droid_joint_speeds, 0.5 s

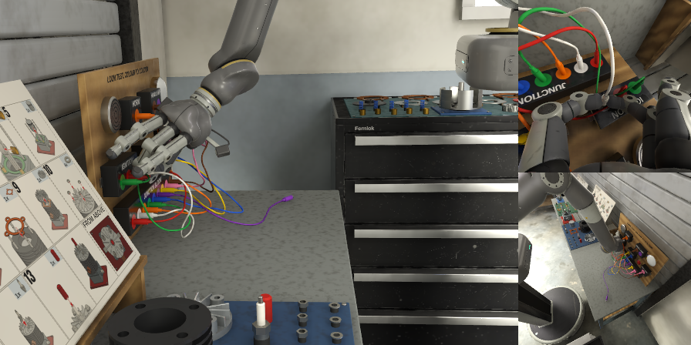R joints -5 56 -6 102 -51 -46 -6, 740 143 145, 55 52 -65, -20 84 51, 3, tips 0 -15 157, 30 103 173, 0 12 158, -30 95 176. Torso joints 902. Base. Camera 275 1131 411, 22 -94 -24, -97 -22 -3

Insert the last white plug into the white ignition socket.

[0.00, -0.02, 0.00, 0.05, 0.03, -0.01, -0.04, 1.00, 0.000, -0.022, 0.016, 0.000, 0.016, -0.011, 0.000, 0.030, 0.027, 0.000, 0.027, -0.013, 0.000, 0.001, 0.000, 0.000]
